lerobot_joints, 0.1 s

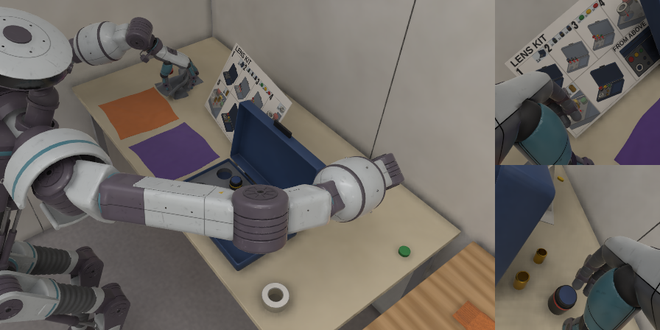R joints -39 120 45 70 145 -51 -66, 800 -528 143, -2 0 -100, 63 78 -1, 46, tips 21 24 153, 30 91 155, 6 91 155. L joints 74 57 -38 122 60 -79 25, 672 231 182, 0 1 -100, -91 42 0, 61, tips 22 -18 153, 30 -99 155, 6 -98 154. Torso joints 420. Base. Camera -86 -1047 1263, 46 53 -72, 77 -64 2
{"right_j1.pos": -38.6, "right_j2.pos": 119.6, "right_j3.pos": 45.1, "right_j4.pos": 70.3, "right_j5.pos": 145.4, "right_j6.pos": -51.4, "right_j7.pos": -66.4, "right_grip.pos": 39, "right_thumb_x.pos": 21.2, "right_thumb_y.pos": 24.4, "right_thumb_z.pos": 153.4, "right_index_x.pos": 29.9, "right_index_y.pos": 91.3, "right_index_z.pos": 155.0, "right_middle_x.pos": 6.1, "right_middle_y.pos": 91.1, "right_middle_z.pos": 154.5, "left_j1.pos": 74.2, "left_j2.pos": 57.1, "left_j3.pos": -37.7, "left_j4.pos": 122.5, "left_j5.pos": 60.2, "left_j6.pos": -78.9, "left_j7.pos": 25.4, "left_grip.pos": 51, "left_thumb_x.pos": 21.5, "left_thumb_y.pos": -17.6, "left_thumb_z.pos": 153.4, "left_index_x.pos": 29.8, "left_index_y.pos": -98.5, "left_index_z.pos": 154.7, "left_middle_x.pos": 5.9, "left_middle_y.pos": -98.5, "left_middle_z.pos": 154.4, "t1.pos": 420.3, "forward.pos": 0.0, "left.pos": 0.0, "turn_left.pos": 0.0}

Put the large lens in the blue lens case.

{"right_j1.pos": -41.7, "right_j2.pos": 121.2, "right_j3.pos": 48.4, "right_j4.pos": 68.6, "right_j5.pos": 144.9, "right_j6.pos": -51.5, "right_j7.pos": -66.6, "right_grip.pos": 39, "right_thumb_x.pos": 21.1, "right_thumb_y.pos": 24.6, "right_thumb_z.pos": 153.4, "right_index_x.pos": 29.9, "right_index_y.pos": 91.3, "right_index_z.pos": 155.0, "right_middle_x.pos": 6.0, "right_middle_y.pos": 90.9, "right_middle_z.pos": 154.5, "left_j1.pos": 73.9, "left_j2.pos": 57.2, "left_j3.pos": -37.8, "left_j4.pos": 122.4, "left_j5.pos": 60.2, "left_j6.pos": -78.6, "left_j7.pos": 25.4, "left_grip.pos": 51, "left_thumb_x.pos": 21.7, "left_thumb_y.pos": -18.4, "left_thumb_z.pos": 153.4, "left_index_x.pos": 29.8, "left_index_y.pos": -98.6, "left_index_z.pos": 154.7, "left_middle_x.pos": 5.9, "left_middle_y.pos": -98.5, "left_middle_z.pos": 154.4, "t1.pos": 421.8, "forward.pos": -0.1, "left.pos": 0.0, "turn_left.pos": 0.0}
